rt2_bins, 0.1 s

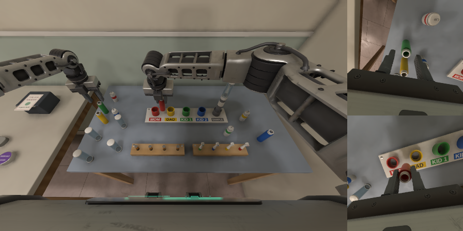R 483 56 138, 21 -2 -98, -5 -100 0, 27. L 519 393 108, 0 0 -100, 14 -99 0, 46. Base. Head 0 54. Camera 113 0 537, 58 0 -81, 0 -100 0

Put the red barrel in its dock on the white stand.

0 133 139 127 127 128 130 212 128 128 128 128 128 128 148 128 128 128 128 128
